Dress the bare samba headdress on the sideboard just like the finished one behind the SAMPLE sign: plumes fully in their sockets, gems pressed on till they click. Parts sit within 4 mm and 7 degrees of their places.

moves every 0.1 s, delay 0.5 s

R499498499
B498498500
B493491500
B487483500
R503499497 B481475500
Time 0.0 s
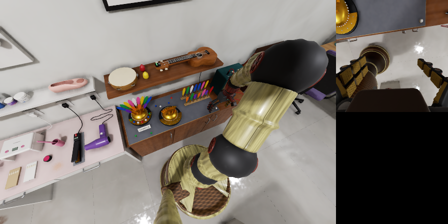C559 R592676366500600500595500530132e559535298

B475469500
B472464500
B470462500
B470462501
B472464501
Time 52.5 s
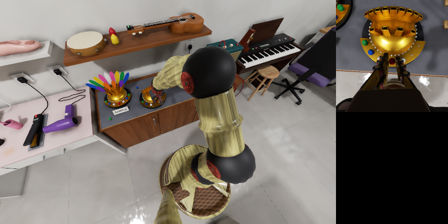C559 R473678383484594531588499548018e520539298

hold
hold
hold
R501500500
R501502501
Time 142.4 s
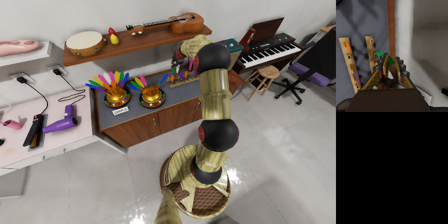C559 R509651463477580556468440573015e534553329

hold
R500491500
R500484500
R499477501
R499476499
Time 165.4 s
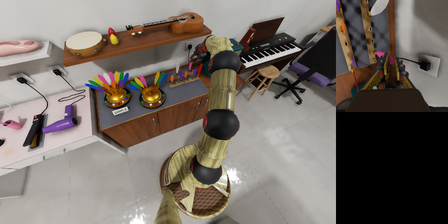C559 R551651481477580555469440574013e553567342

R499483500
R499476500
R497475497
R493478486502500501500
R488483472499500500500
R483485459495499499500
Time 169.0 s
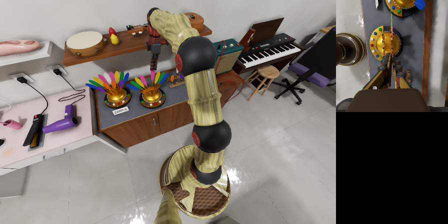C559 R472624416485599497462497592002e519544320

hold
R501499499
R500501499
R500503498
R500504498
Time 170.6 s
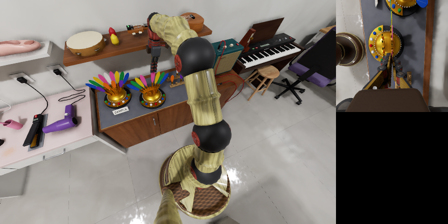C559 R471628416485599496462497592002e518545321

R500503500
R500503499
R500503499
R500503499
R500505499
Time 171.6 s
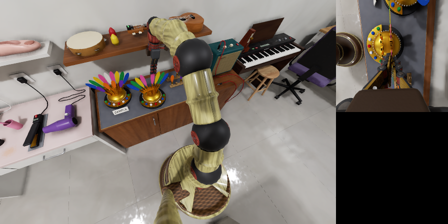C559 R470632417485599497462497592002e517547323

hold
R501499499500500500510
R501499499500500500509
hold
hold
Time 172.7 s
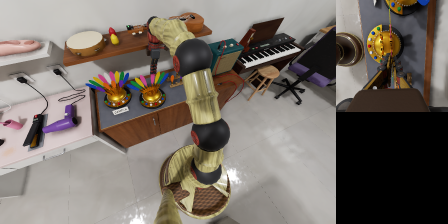C559 R470632417485599496461498592006e517547323

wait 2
R502493500
R503486500501500500519
R507480501
R511479502502500501500
R520486507506500502500
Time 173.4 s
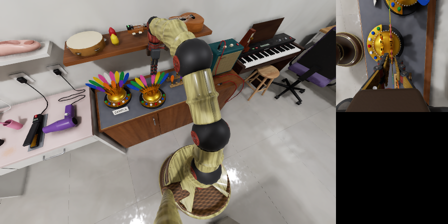C559 R470632417485599496462498592015e518547322

R530495512509501502500
R537503519512501502500
R540509526514501502500
R541512531514501502500
R540512533514501502500
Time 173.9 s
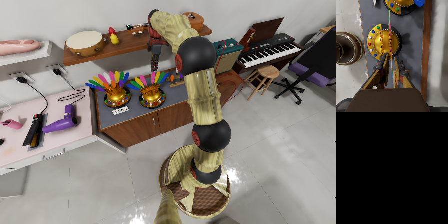C559 R473625418484599499461495592015e519545321

R540512534514501502500
R539512534515502502500
R539513534515502501500
R537513535514501501500
R536515535513501502500
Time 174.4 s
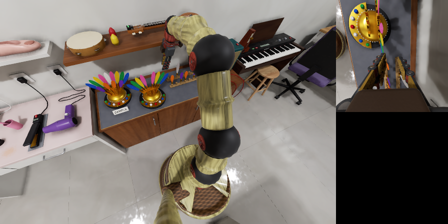C559 R492629431480596521463473589034e528542316

R534515535513502502500
R526516531511502501500
R515517526508501500500
R504519519
R497516514502500500500
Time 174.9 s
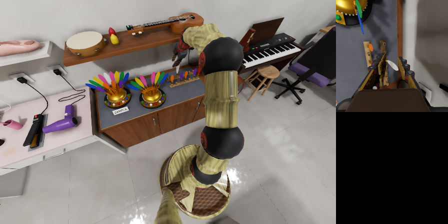C559 R512637450477587544466450580034e535545319

R495513510
R495510507
R497506503
hold
R500498499
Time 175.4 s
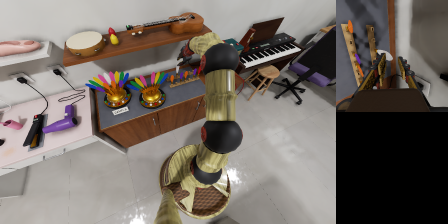C559 R521647465477580555468440574034e540553328

hold
hold
hold
R499498499
R498498499
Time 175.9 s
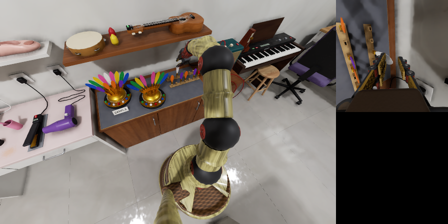C559 R520651468476580556468439573034e539556331

hold
hold
hold
R501498498
R501499498500500501466
hold
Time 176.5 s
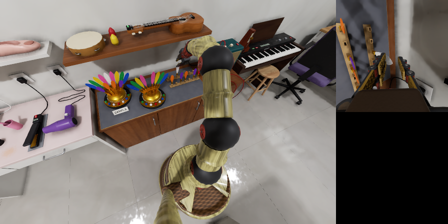C559 R519651468476580556468439573034e539556332

R501499499
hold
hold
hold
hold
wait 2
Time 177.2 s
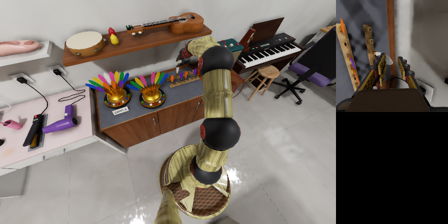C559 R519651468476579556469439573033e539557332

hold
R499498500
hold
hold
R499490500
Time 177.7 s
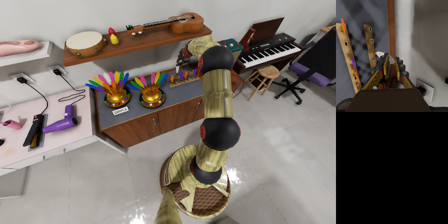C559 R520651467476580555469440574014e539557332

R499483500
R499476500
R499475497503500500500
R500479485501501499500
R501484471497501497500
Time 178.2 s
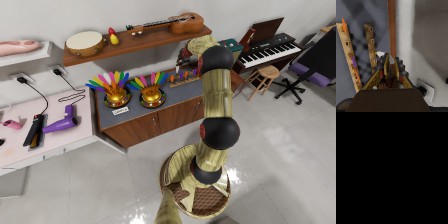C559 R520651467476581554468441574013e539556332

R503488455492501494500
R502486447489501493500
R500484444487501492500
R496482445486501492500
R488480447486500492500
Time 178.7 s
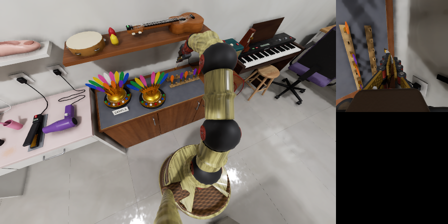C559 R520642464478581554468441575002e539552327

R479480451486500493500
R468480458487500495500
R459480466488500497500
R453482472490500499500
R451483476491500500500
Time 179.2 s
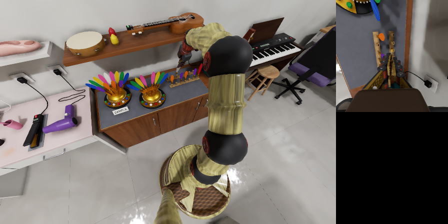C559 R520636438489591539464460584002e536540312

R450484477492500501500
R449484478492500502500
R448485480492500502500
R448485485493500501500
R452487493494499500500
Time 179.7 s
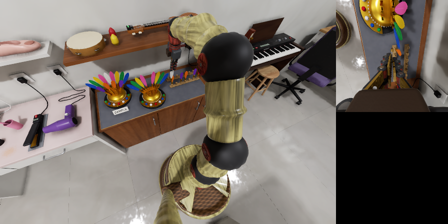C559 R503626418497598520461480590002e530536305

R458491503496499500500
R469500510498500499500
R480509512499501498500
R491514508
R498513503
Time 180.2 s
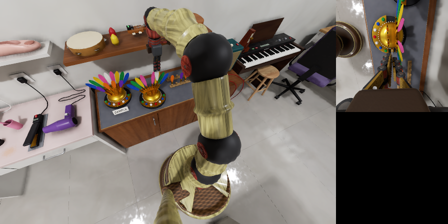C559 R473618407497600506462493592002e518538309

R502507499
hold
hold
hold
hold
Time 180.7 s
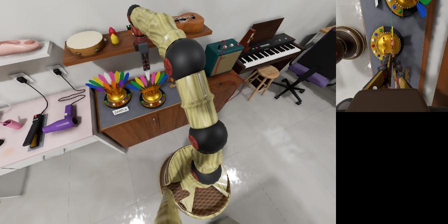C559 R461621411500600502462498592002e511544317

hold
R502498499
R503498500
hold
hold
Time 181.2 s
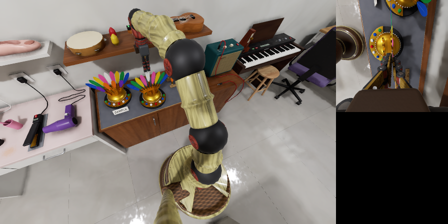C559 R461623411499600503462497592002e511544317

R501498499
hold
R501499498
R501501498
R501503498
R501504499
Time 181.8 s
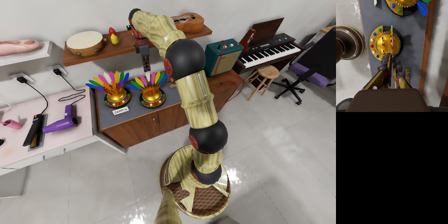C559 R461623411499600503462497592002e511544317

R502504499
R502504499
R501503499
R501503500
R501503501
R501503501
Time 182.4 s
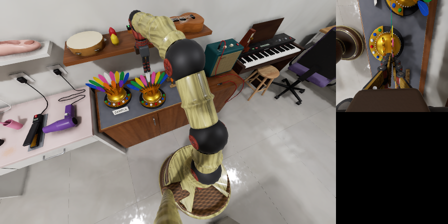C559 R461625411499600503462497592002e511545317

R500503501
R500503501
R501503501
R501502501
R501503500
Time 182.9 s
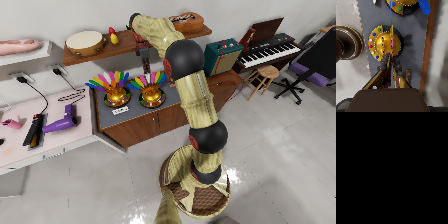C559 R461628411499600503462497592002e511545318

R501503500
R501504500
R501503500
R501504499
R501505499
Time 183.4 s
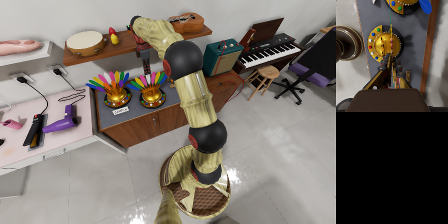C559 R461630412499600502462498592002e510546319

R501498499
hold
hold
hold
hold
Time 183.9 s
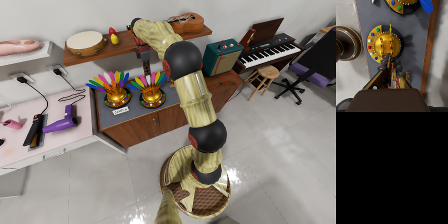C559 R460632413499600503462497592002e510547319

hold
R501499500500500500510
R501498500500500500509
hold
hold
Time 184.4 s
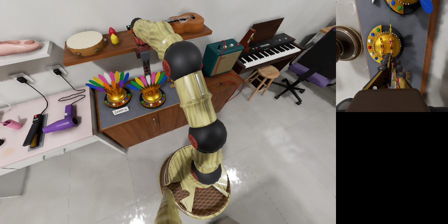C559 R461632412499600502462497592002e510547319

hold
hold
hold
hold
hold
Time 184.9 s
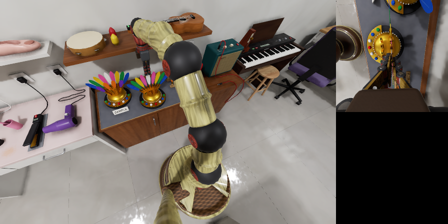C559 R461632413499600502462498592002e510547319

hold
hold
hold
R501491499
R502484499500500500515
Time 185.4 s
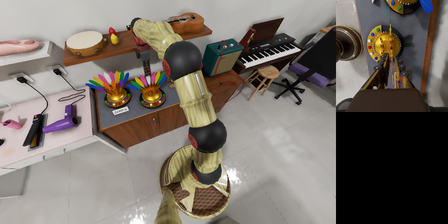C559 R461632413499600502462497592015e510547319

R505479499501500501500
R511481500
R521488503501499501500
R532498507502499501500
R541508512502500501500
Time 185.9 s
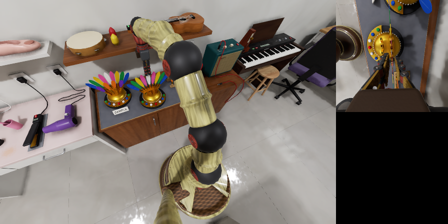C559 R461630412499600503462497592015e510547319

R546512516503500501500
R547516518
R547516519502500500500
R546516521503500500500
R546517521
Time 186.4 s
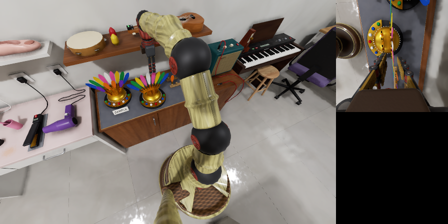C559 R471625415498600505461495592030e515543317

R545518521502500500500
R545519522502500501500
R544519522
R543519523502501500500
R541519524
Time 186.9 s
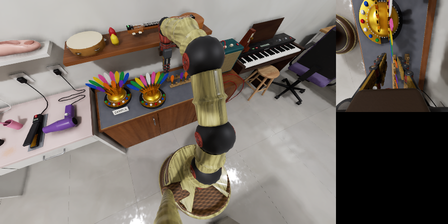C559 R497635427496600509461490591030e525545321

R538519525502500500500
R529522521
R518524515
R507522508
R501519503
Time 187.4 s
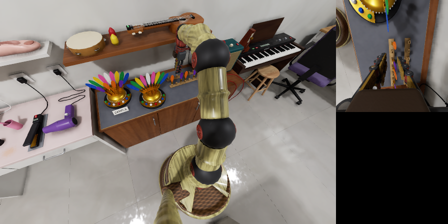C559 R518645438495599511461488592030e532550329

R499515501
R498512500
R499506500
R499501499
hold
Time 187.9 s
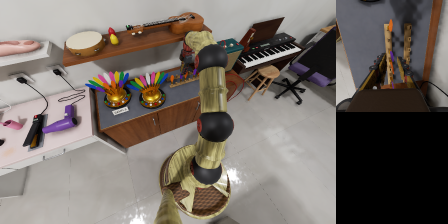C559 R528658447495599511461487591030e537559338

hold
hold
hold
R499499498
hold
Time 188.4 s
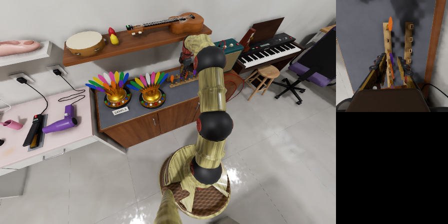C559 R528663448495599512461487591030e537561340

R499498499
R499498499
hold
hold
R500498499500500500470
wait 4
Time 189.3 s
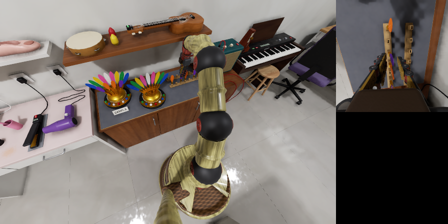C559 R528663448495599512461487591030e537561340

hold
hold
hold
hold
hold
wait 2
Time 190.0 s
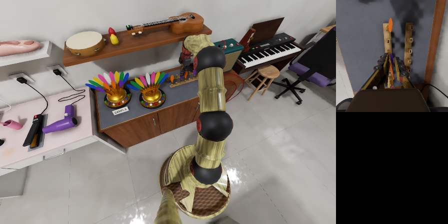C559 R528663448495599512461487591011e537561340

hold
hold
R499491501
R499483501
R499475502
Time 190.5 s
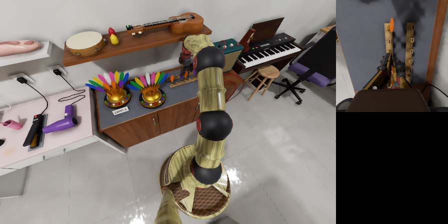C559 R528663447496599510461489592003e537562341

R498473501
R494471496504500500500
R489473487503500499500
R479476475501500496500
R470480468500500495500
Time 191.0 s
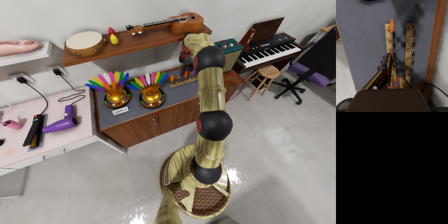C559 R528660447496599509461490592003e537561340

R464483465500500494500
R462485465500501494500
R460487466499501494500
R459487468499500494500
R458488470499500494500
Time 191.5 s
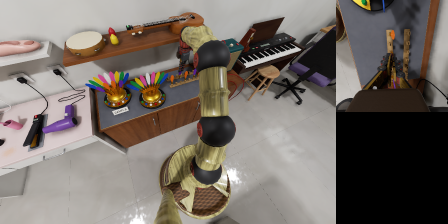C559 R521647440499599513461487591002e534553332

R456489471500501494500
R455491473500501494500
R455493474500500495500
R454495475500500495500
R454495476500500495500
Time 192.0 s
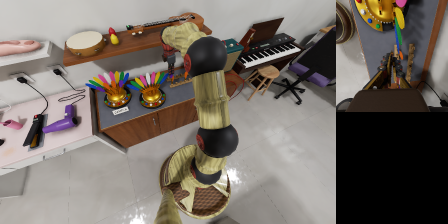C559 R501640423510598514460491591002e525544318

R454495477500501494500
R454495477500501494500
R454496477500500494500
R454496477500500495500
R457498478500500495500
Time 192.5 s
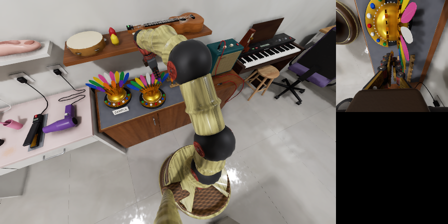C559 R476637409522596515460495592002e513542311

R462500481500500495500
R473505486501501496500
R484509490
R496512495500500500500
R503511499
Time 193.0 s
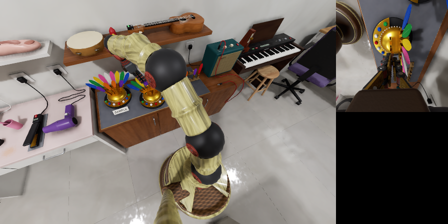C559 R451635397532593516461498592002e499546310

R504507501
hold
hold
hold
hold
